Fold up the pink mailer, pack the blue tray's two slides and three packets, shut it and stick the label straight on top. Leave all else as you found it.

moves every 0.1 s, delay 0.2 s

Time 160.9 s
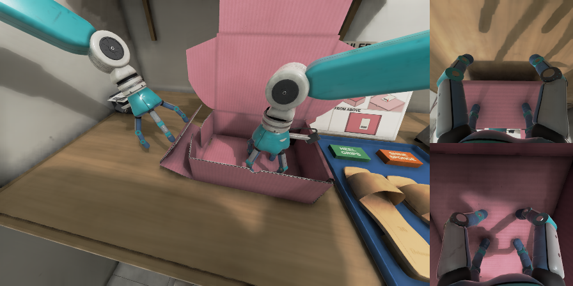C541 R535580319500600500416500446066t500461623i540500623m500540623r460500623e590498281 L466567338542590490453531583123t500566623i566500623m500429622r432500623e399474309 E512541

Rm500494500 Lm500506502r501500500
Lm500506502r503500501
Lr504500501
Lm500504501
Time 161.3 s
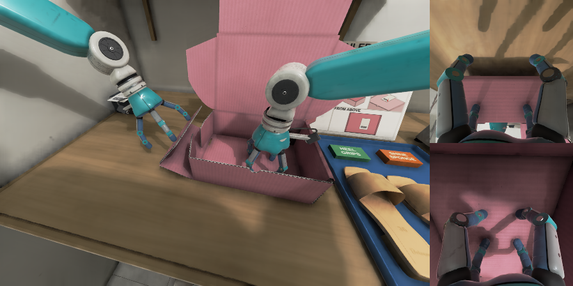C541 R535580319500600500416500446066t500461623i540500623m500540623r460500623e590498281 L467567338545589490455532583122t500566623i566500623m500431622r430500622e398475308 E512541

Lm500503501
hold
hold
hold
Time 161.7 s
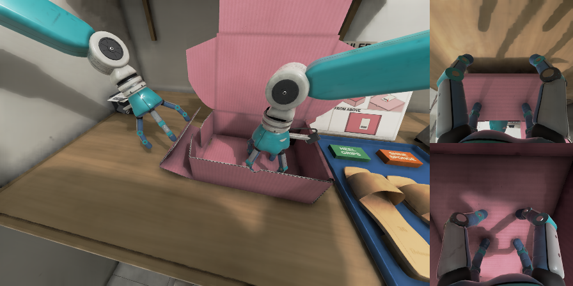C541 R535580319500600500416500446066t500461623i540500623m500540623r460500623e590498281 L467567338545589490455532583118t500566623i566500623m500435623r433500623e398475308 E512541

hold
Rm500493500 L503500500496500487500m500499500
L506500499493500472500e476545481
L507504499492499466500e479560475
